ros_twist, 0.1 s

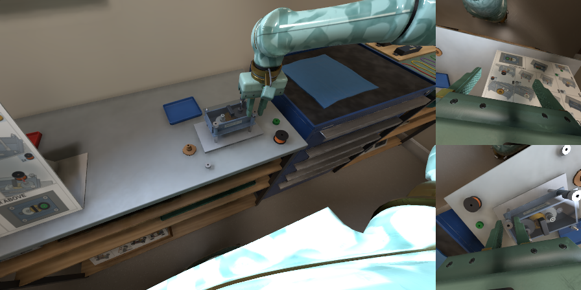R 472 -264 927, 0 0 -100, 22 98 0, 25. L 402 337 1106, 0 -1 -100, 1 100 -1, 110. Base. Head -21 55. Camera 168 -26 1280, 53 -20 -82, -36 -93 0

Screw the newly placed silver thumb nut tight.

right_twist: {linear: {x: 0.000, y: 0.000, z: 0.000}, angular: {x: 0.00, y: 0.00, z: 2.23}}
right_gripper: {position: 0.024}
left_twist: {linear: {x: 0.000, y: 0.000, z: 0.000}, angular: {x: 0.00, y: 0.00, z: 0.00}}
left_gripper: {position: 0.110}
cmd_vel: {linear: {x: 0.000, y: 0.000}, angular: {z: 0.00}}
head: {pan: 0.00, tilt: 0.00}
